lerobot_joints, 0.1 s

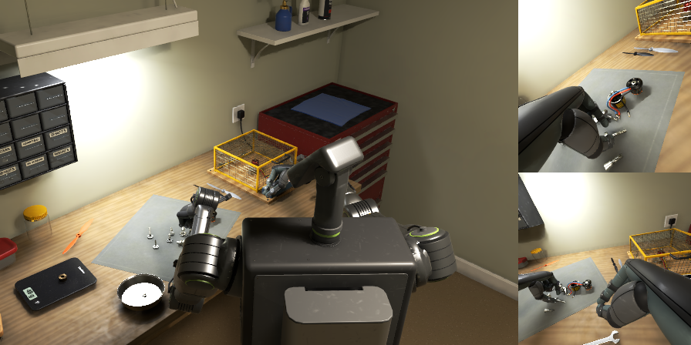R joints 65 4 38 59 -71 -4, 823 61 1024, -35 60 -72, 87 50 0, 0, tips 17 45 147, 22 59 149, 8 52 81, -12 49 72, -25 48 65. L joints 33 12 94 -8 -95 42, 739 319 905, 5 -7 -100, -80 -59 0, 7, tips 18 -38 148, 18 -73 149, 8 -52 88, -11 -48 78, -25 -46 70. Torso joints 778. Camera -845 220 2075, 86 -7 -50, -5 -100 4
{"right_j1.pos": 65.5, "right_j2.pos": 4.1, "right_j3.pos": 38.3, "right_j4.pos": 59.0, "right_j5.pos": -71.3, "right_j6.pos": -4.1, "right_grip.pos": 0, "right_thumb_x.pos": 17.2, "right_thumb_y.pos": 44.5, "right_thumb_z.pos": 147.2, "right_index_x.pos": 22.0, "right_index_y.pos": 58.5, "right_index_z.pos": 148.8, "right_middle_x.pos": 7.9, "right_middle_y.pos": 51.7, "right_middle_z.pos": 81.3, "right_ring_x.pos": -12.2, "right_ring_y.pos": 48.6, "right_ring_z.pos": 72.3, "right_little_x.pos": -25.4, "right_little_y.pos": 47.5, "right_little_z.pos": 65.1, "left_j1.pos": 32.6, "left_j2.pos": 12.2, "left_j3.pos": 94.0, "left_j4.pos": -8.1, "left_j5.pos": -94.5, "left_j6.pos": 41.7, "left_grip.pos": 6, "left_thumb_x.pos": 17.8, "left_thumb_y.pos": -38.1, "left_thumb_z.pos": 147.8, "left_index_x.pos": 18.4, "left_index_y.pos": -73.5, "left_index_z.pos": 149.2, "left_middle_x.pos": 7.9, "left_middle_y.pos": -52.1, "left_middle_z.pos": 88.4, "left_ring_x.pos": -11.5, "left_ring_y.pos": -47.6, "left_ring_z.pos": 78.2, "left_little_x.pos": -25.4, "left_little_y.pos": -46.3, "left_little_z.pos": 70.5, "t1.pos": 778.5}

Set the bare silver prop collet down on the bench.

{"right_j1.pos": 65.5, "right_j2.pos": 4.1, "right_j3.pos": 38.3, "right_j4.pos": 59.0, "right_j5.pos": -71.3, "right_j6.pos": -4.1, "right_grip.pos": 0, "right_thumb_x.pos": 17.3, "right_thumb_y.pos": 47.7, "right_thumb_z.pos": 145.4, "right_index_x.pos": 21.5, "right_index_y.pos": 61.6, "right_index_z.pos": 148.7, "right_middle_x.pos": 7.8, "right_middle_y.pos": 51.7, "right_middle_z.pos": 82.1, "right_ring_x.pos": -12.4, "right_ring_y.pos": 49.3, "right_ring_z.pos": 73.0, "right_little_x.pos": -24.8, "right_little_y.pos": 47.5, "right_little_z.pos": 64.9, "left_j1.pos": 35.8, "left_j2.pos": 13.7, "left_j3.pos": 95.6, "left_j4.pos": -6.6, "left_j5.pos": -99.5, "left_j6.pos": 41.3, "left_grip.pos": 6, "left_thumb_x.pos": 17.4, "left_thumb_y.pos": -37.6, "left_thumb_z.pos": 147.6, "left_index_x.pos": 18.3, "left_index_y.pos": -73.3, "left_index_z.pos": 149.2, "left_middle_x.pos": 7.8, "left_middle_y.pos": -52.1, "left_middle_z.pos": 88.5, "left_ring_x.pos": -11.5, "left_ring_y.pos": -47.6, "left_ring_z.pos": 78.1, "left_little_x.pos": -25.3, "left_little_y.pos": -46.4, "left_little_z.pos": 69.6, "t1.pos": 778.5}
